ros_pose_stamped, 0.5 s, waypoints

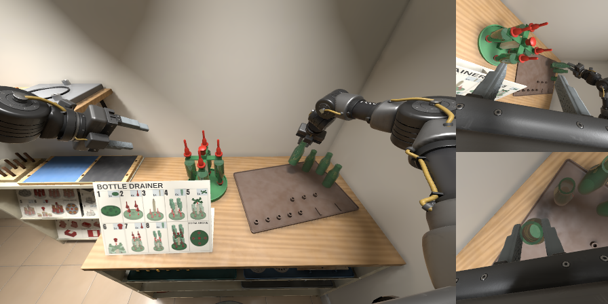R 706 -491 231, 40 -16 -90, -61 -78 -13, 30. L 542 195 454, 52 -58 -63, -1 -74 68, 76. Base. Head -9 40. Camera 134 -13 712, 75 -12 -65, -15 -99 0
right_pose: {position: {x: 0.7059, y: -0.4912, z: 0.2306}, orientation: {x: 0.918, y: -0.330, z: 0.221, w: 0.008}}
right_gripper: {position: 0.0302}
left_pose: {position: {x: 0.5419, y: 0.1945, z: 0.4543}, orientation: {x: 0.897, y: 0.093, z: 0.252, w: 0.350}}
left_gripper: {position: 0.0763}
base: {forward: 0.0000, left: 0.0000, turn_left: 0.000}
head: {pan: -0.152, tilt: 0.702}

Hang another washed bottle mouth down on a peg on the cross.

right_pose: {position: {x: 0.6499, y: -0.3730, z: 0.3411}, orientation: {x: 0.878, y: -0.379, z: 0.111, w: -0.270}}
right_gripper: {position: 0.0000}
left_pose: {position: {x: 0.5509, y: 0.0344, z: 0.4211}, orientation: {x: 0.727, y: 0.179, z: 0.287, w: 0.597}}
